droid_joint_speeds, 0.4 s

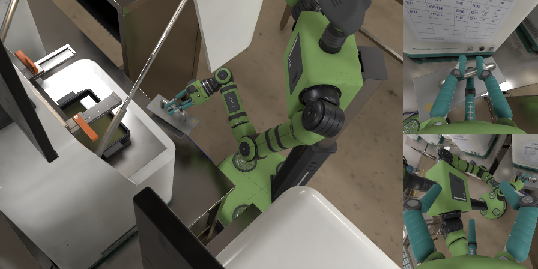R joints 113 56 -54 94 -26 97 -22, 307 -151 711, -20 78 -59, 98 18 -9, 102. L joints 27 -1 -65 93 -43 -101 -57, 513 25 215, 81 41 -41, 58 -53 62, 21. Torso joints 875. Camera 489 849 1538, -6 -48 -87, -100 -3 9

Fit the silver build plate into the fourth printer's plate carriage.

[0.00, 0.00, 0.00, 0.00, 0.00, 0.00, 0.00, 0.00, 0.38, -0.20, 0.22, 0.13, 0.24, -0.10, -0.49, 1.00, 0.000]
